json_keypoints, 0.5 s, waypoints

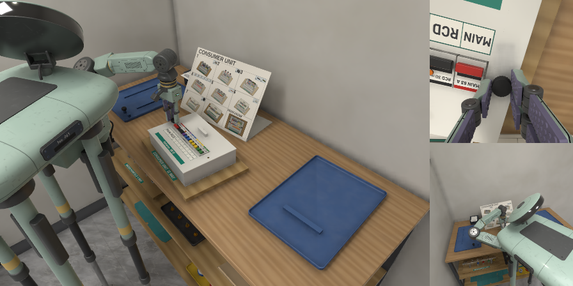R 525 -143 119, 0 0 -100, 37 93 0, 23. Base. Camera -383 -712 829, 71 31 -63, 37 -93 -4
{"arm": {"points": [524.7, -142.8, 239.5, 516.9, -162.6, 119.5, 532.7, -123.0, 119.5]}, "base": [0.0, 0.0, 0.000]}

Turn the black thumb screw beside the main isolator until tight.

{"arm": {"points": [525.2, -142.8, 239.7, 539.8, -167.4, 119.6, 510.6, -117.7, 119.7]}, "base": [-0.1, 0.4, 0.001]}
